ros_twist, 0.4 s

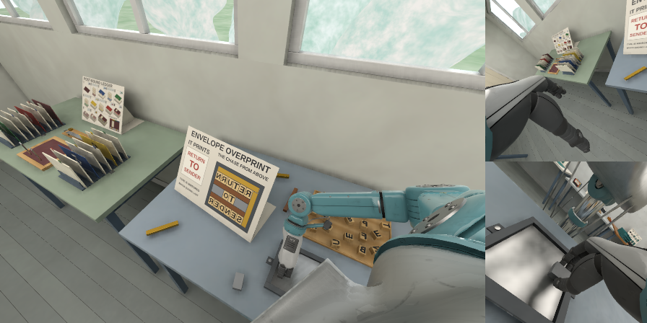R 213 -287 32, 0 0 -100, -50 86 1, 23, tips 16 26 124, 24 64 126, 7 64 125. L 407 309 380, 0 0 -100, -100 0 0, 96, tips 15 12 123, 21 -106 124, 4 -106 125. Base. Head -33 43. Camera 92 -45 698, 62 -40 -68, -54 -84 0

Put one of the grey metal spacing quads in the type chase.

right_twist: {linear: {x: 0.008, y: 0.006, z: -0.008}, angular: {x: 0.00, y: 0.00, z: 0.00}}
right_gripper: {position: 0.022}
right_thumb: {thumb_x: -0.005, thumb_y: -0.043, thumb_z: 0.010}
right_index: {index_x: 0.003, index_y: 0.024, index_z: 0.006}
right_middle: {middle_x: 0.001, middle_y: 0.021, middle_z: 0.007}
left_twist: {linear: {x: 0.000, y: 0.000, z: 0.000}, angular: {x: 0.00, y: 0.00, z: 0.00}}
left_gripper: {position: 0.096}
left_thumb: {thumb_x: 0.000, thumb_y: 0.000, thumb_z: 0.000}
left_index: {index_x: 0.000, index_y: 0.000, index_z: 0.000}
left_middle: {middle_x: 0.000, middle_y: 0.000, middle_z: 0.000}
cmd_vel: {linear: {x: 0.000, y: 0.000}, angular: {z: 0.000}}
head: {pan: 0.00, tilt: 0.00}
